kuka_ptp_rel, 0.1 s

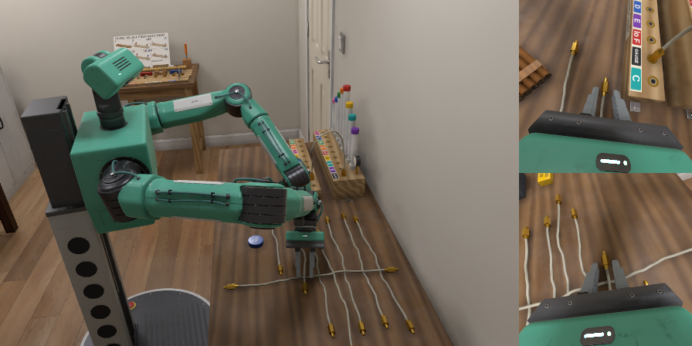R joints 101 38 -128 101 85 -100 -11, 529 -360 39, -22 -64 -74, -95 32 1, 26. L joints 99 -3 -125 76 89 -96 -25, 619 56 41, 12 66 -74, 98 -18 0, 26. Torso joints 527. Base. Camera 234 -1280 921, 17 86 -49, 97 -23 -6

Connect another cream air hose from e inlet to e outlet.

R: PTP_REL {A1 -0.51, A2 0.01, A3 -0.46, A4 -0.09, A5 -0.76, A6 0.13, A7 -0.14}
L: PTP_REL {A1 -0.56, A2 0.10, A3 -0.48, A4 -0.30, A5 -0.40, A6 -0.01, A7 0.09}
